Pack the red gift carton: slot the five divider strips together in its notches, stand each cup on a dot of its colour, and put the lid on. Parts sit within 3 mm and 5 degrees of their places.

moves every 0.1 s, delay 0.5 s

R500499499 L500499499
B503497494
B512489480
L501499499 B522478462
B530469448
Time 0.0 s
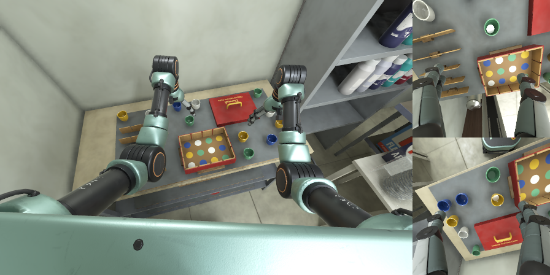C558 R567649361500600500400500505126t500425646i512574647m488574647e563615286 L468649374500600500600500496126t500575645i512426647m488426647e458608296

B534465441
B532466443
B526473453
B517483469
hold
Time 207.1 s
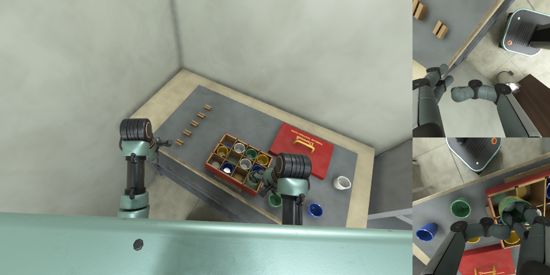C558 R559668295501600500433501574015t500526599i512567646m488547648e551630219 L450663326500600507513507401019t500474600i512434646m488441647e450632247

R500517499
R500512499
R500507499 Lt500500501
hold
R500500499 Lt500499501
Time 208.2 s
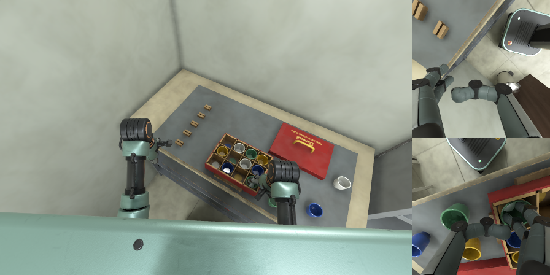C558 R560682295504600498433504574015t500526599i512567646m488547648e551629217 L450663326500600507513507401020t500474599i512434646m488441647e450632247

R501500499
hold
R500499499
Ri500499501m500502500
Ri500489502m500511500 Lt500499501
Rm500514498
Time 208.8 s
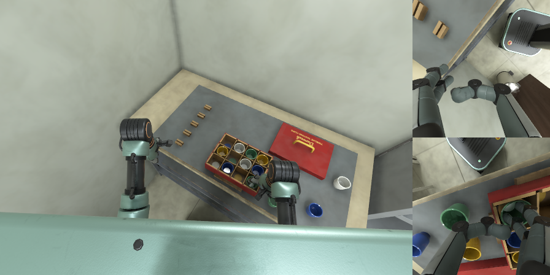C558 R560682295504600498433504574015t500526599i512567646m488547648e551629217 L450663326500600507513507401020t500475599i512434646m488441647e450632247

Rt500501501m500513499 Lt500499502
Rm500505499 Lt500499502
Rt500501502m500499500 Lt500500501
Rt500500501 Lt500501498
Rt500499498
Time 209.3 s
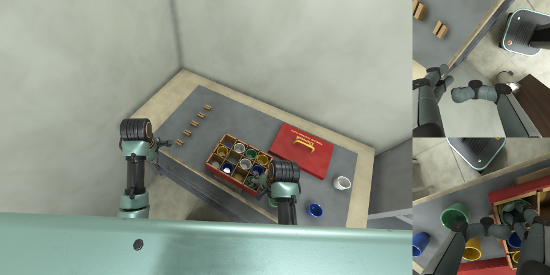C558 R560682295504600498433504574015t500526599i512565646m488551648e551629217 L450663326500600507513507401020t500474599i512434646m488441647e450632247

Lt500501498
hold
hold
hold
Lt500500501
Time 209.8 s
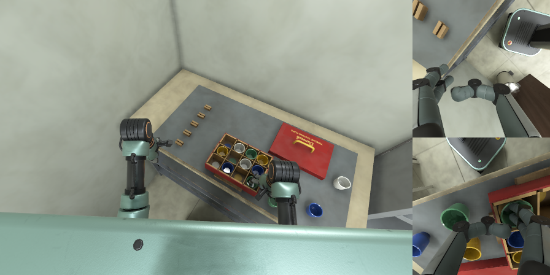C558 R560682295504600498433504574015t500526601i512557647m488560647e551629217 L450663326500600507513507401020t500474599i512434646m488441647e450632247

Rt500500501 Lt500499501
R500494499 Lt500499501
R500485499t500501501 Lt500499501
R500479500t500501501 Lt500499502
R500478499t500501502 Lt500500501
R500479499t500500501 Lt500501498
R500480499t500499498
R500486499
R500494499
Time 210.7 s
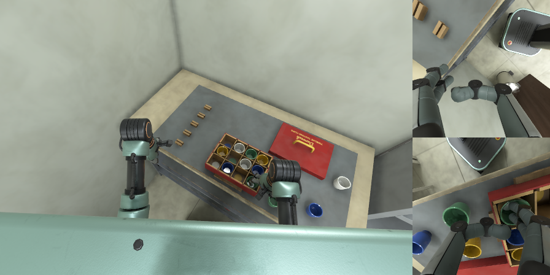C558 R560679295504600498433504574015t500526599i512557647m488560647e551629217 L450663326500600507513507401019t500474600i512434646m488441647e450632247

R500498499
hold
Lt500500501
R500497499t500500501 L500496499
R500490499e498491501 L500489499t500499501e500491501
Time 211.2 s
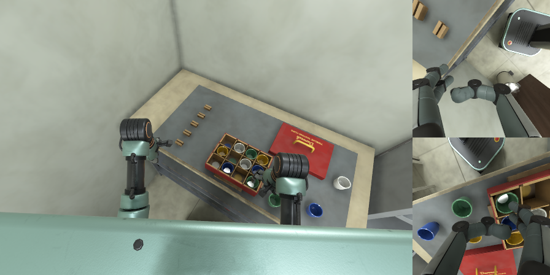C558 R560669295504600498433504574015t500526599i512557647m488560647e550630219 L450663326500600507513507401020t500474598i512434646m488441647e450632247

R500482499t500501502e498482500 L500482499t500499502e500482500
R500478499e499477500 L500478499e500477500
R500481499t500501502e500478500 L500481498e500479499
R500487499t500500501e500485500 L500487499t500501498e500485500
R500494499t500499498
hold
